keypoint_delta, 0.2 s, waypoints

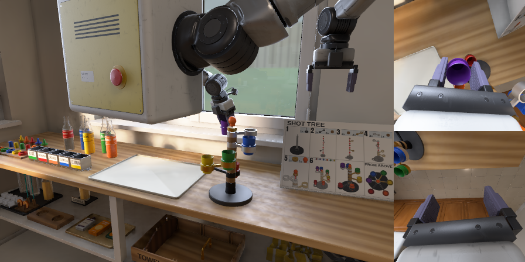R 374 56 754, 0 100 0, 96 0 -28, 94. L 132 230 1134, 30 93 22, 58 0 -82, 46. Base. Camera 1294, 0 23 97, 100 0 0

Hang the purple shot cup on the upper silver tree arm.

R500500499501500502500500501 L546437405496500501503500495 B500500500
